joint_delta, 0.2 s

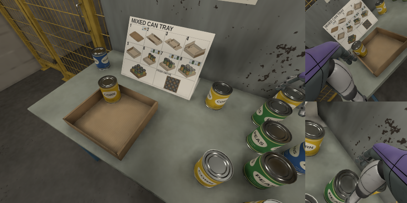R joints 101 95 -85 107 79 -48 17, 446 -464 1011, 0 0 -100, 100 -2 0, 96, tips 15 -10 123, 24 104 125, 6 104 125, -10 40 66. L joints 145 103 -94 105 -66 91 144, 333 439 1158, 0 0 -100, -71 70 0, 96, tips 15 10 124, 24 -104 125, 6 -105 126, -10 -40 66. Torso joints 467. Base. Head 1 50. Camera 146 -1 1351, 64 1 -77, 1 -100 0

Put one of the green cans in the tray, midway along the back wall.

R500500500501499500501500t500500501i500500501m500500500r500500500 L500500500499500500499500t500500500i499500500r500500499 B501489508
